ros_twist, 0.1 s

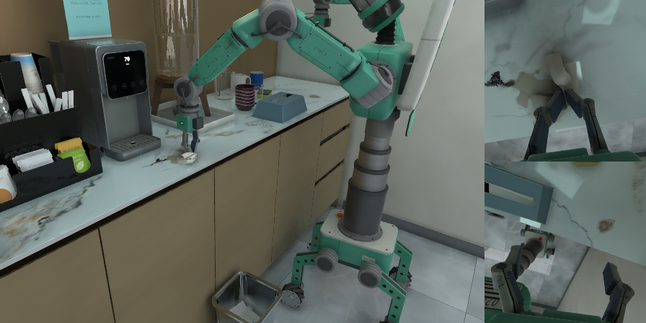R 374 -275 1139, 0 0 -100, 0 -100 0, 116. L 520 551 864, 0 0 -100, -14 -99 0, 3. Camera -145 1433 1334, 43 -80 -42, -88 -48 2

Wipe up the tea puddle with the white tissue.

right_twist: {linear: {x: -0.001, y: 0.006, z: 0.001}, angular: {x: 0.00, y: 0.00, z: 0.00}}
right_gripper: {position: 0.116}
left_twist: {linear: {x: 0.019, y: 0.143, z: -0.005}, angular: {x: 0.00, y: 0.00, z: 0.00}}
left_gripper: {position: 0.000}
